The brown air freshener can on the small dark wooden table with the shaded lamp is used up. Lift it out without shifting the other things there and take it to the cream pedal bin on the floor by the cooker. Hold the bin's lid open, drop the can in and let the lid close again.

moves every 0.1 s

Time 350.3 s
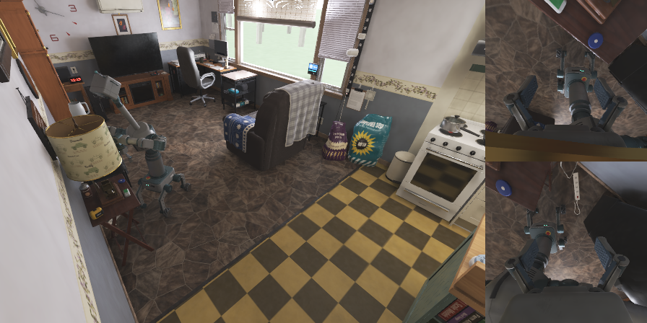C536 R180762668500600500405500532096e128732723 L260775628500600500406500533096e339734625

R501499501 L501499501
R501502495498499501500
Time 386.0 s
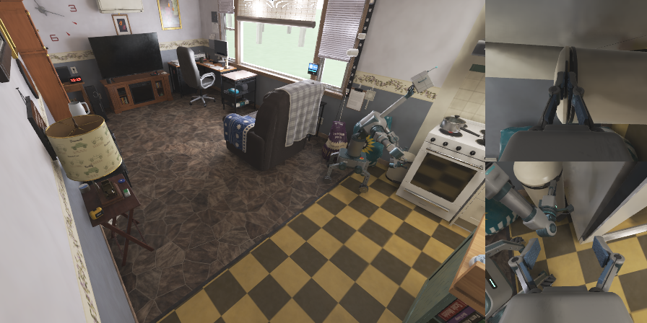C536 R950861754565569533545500411090e866793681 L999909801595502532499600497004e959841828

L499503501500500498500
L500502501
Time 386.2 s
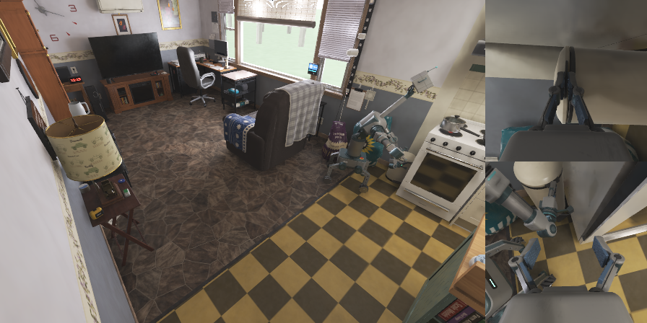C536 R950861754565569533545500411090e866793681 L999911801595501531500600498004e957843828

L500500501500499499500
L500500501
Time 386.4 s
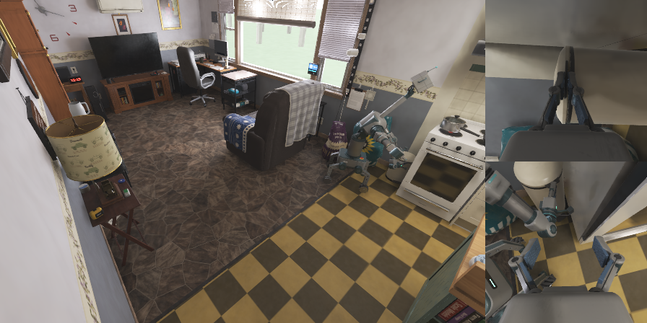C536 R950861754565569533545500411090e866793681 L999911801595500531500600499004e956844828

hold
L500498501499500499500
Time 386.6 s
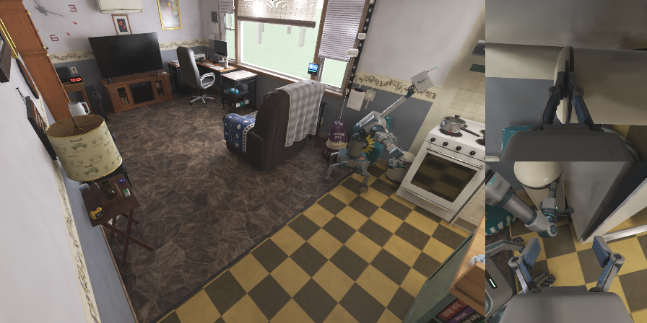C536 R950861754565569533545500411090e866793681 L999911801595500532500600499004e955844828

hold
hold
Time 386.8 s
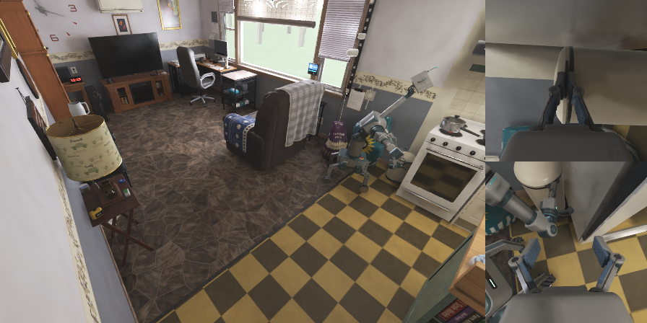C536 R950861754565569533545500411090e866793681 L999911801595500532500600499004e955845828

L500498501499500499529
hold
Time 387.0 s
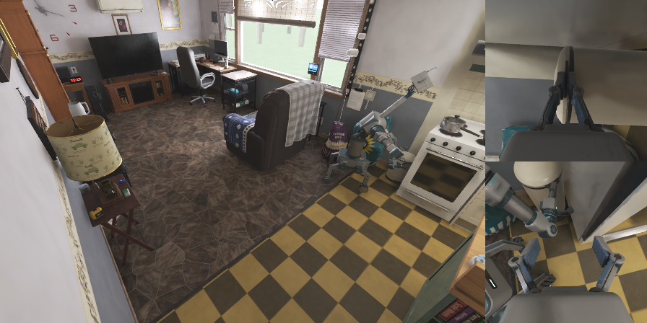C536 R950861754565569533545500411090e866793681 L999911801595500531501600499007e955845828

hold
hold
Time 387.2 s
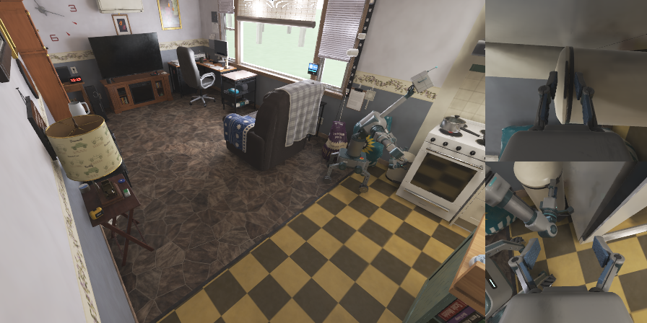C536 R950861754565569533545500411090e866793681 L999911801595499532501600499035e954845828

hold
hold
L498498501
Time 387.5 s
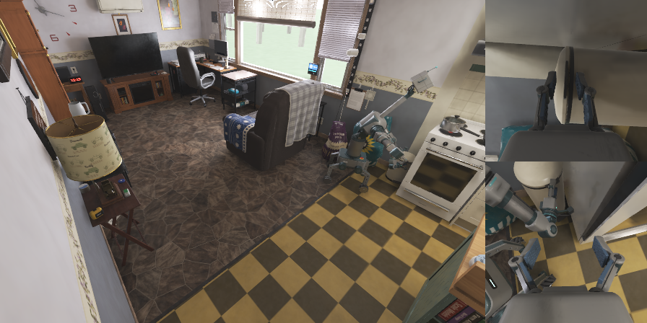C536 R950861754565569533545500411090e866793681 L999911801595499532501600499035e954845828

L490498498
L481498495
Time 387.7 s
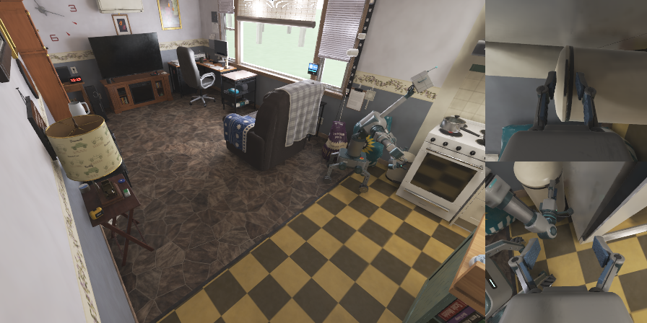C536 R950861754565569533545500411090e866793681 L999911800595499531501600499035e954845828

L473497492
L468496491
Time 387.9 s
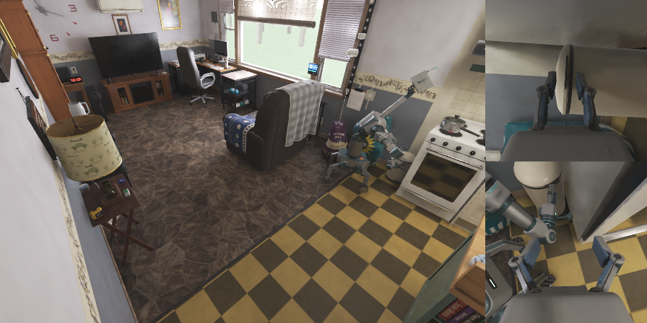C536 R950861754565569533545500411090e866793681 L999911798595500531501600499035e953845827

L465494489
L466492490
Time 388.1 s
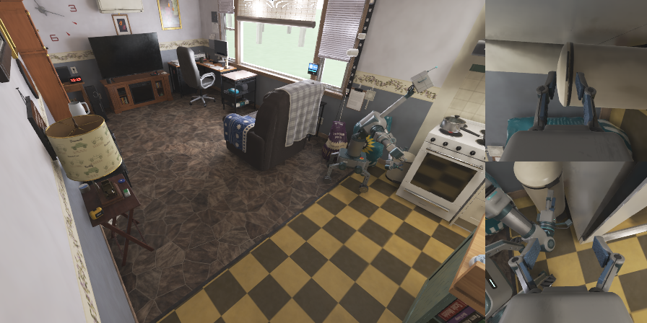C536 R950861754565569533545500411090e866793681 L998911796595500531501600499035e951845825

L471492491
L479493494500499500500
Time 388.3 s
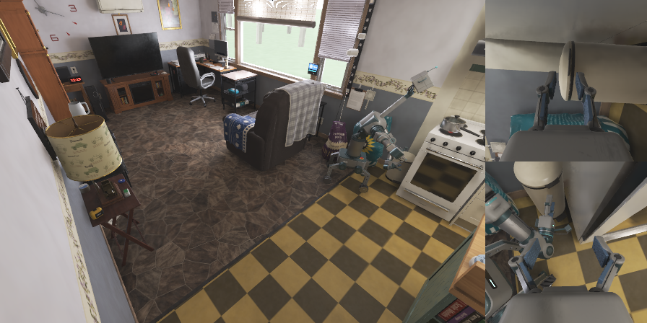C536 R950861754565569533545500411090e866793681 L990909793595500531501600498035e950844823

L489495497
L497497500
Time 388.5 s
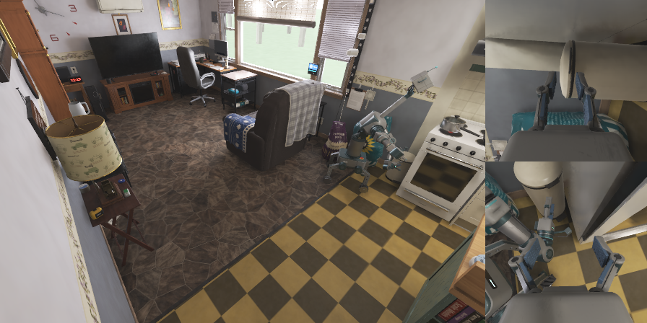C536 R950861754565569533545500411090e866793681 L988908793595500532501600498035e949844822

hold
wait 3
L500497501
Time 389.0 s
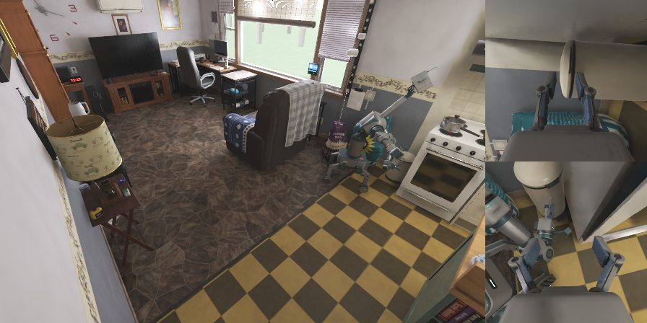C536 R950861754565569533545500411090e866793681 L988908793595500532501600499035e949844822

L500496502
hold
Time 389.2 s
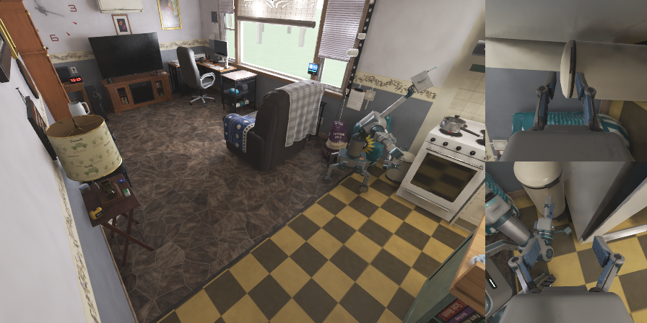C536 R950861754565569533545500411090e866793681 L989908793595500532501600499035e949844822

L499498501
hold
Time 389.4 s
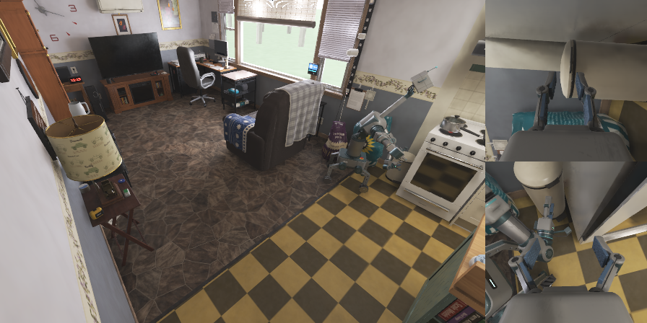C536 R950861754565569533545500411090e866793681 L988908793595500532501600499035e949844822

hold
hold
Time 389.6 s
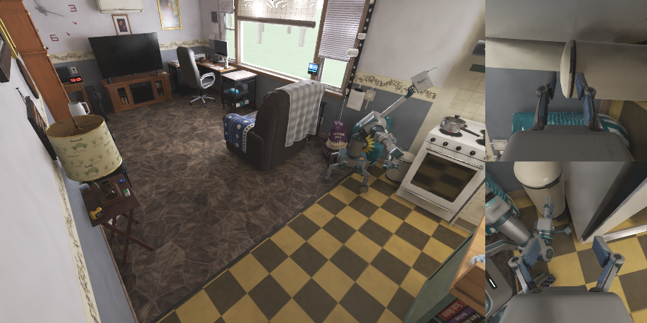C536 R950861754565569533545500411090e866793681 L988908793595500532501600499035e949844822

hold
hold
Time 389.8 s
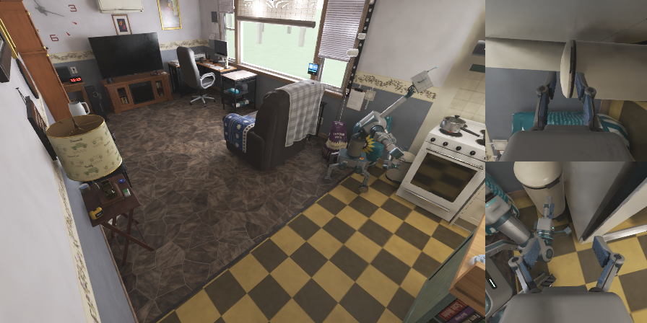C536 R950861754565569533545500411090e866793681 L988908793595500532501600499035e949844822

hold
hold
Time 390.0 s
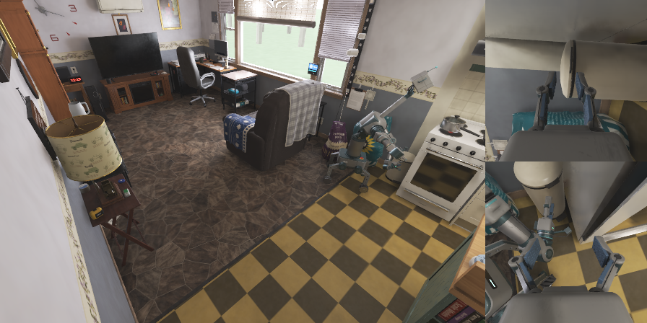C536 R950861754565569533545500411090e866793681 L988908793595500532501600499035e949844822

hold
hold
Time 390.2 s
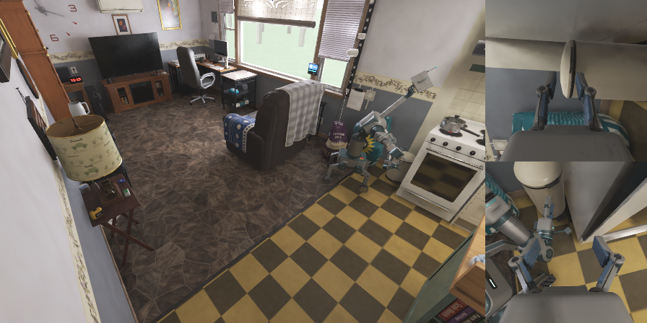C536 R950861754565569533545500411090e866793681 L988908793595500532501600499035e949844822

done
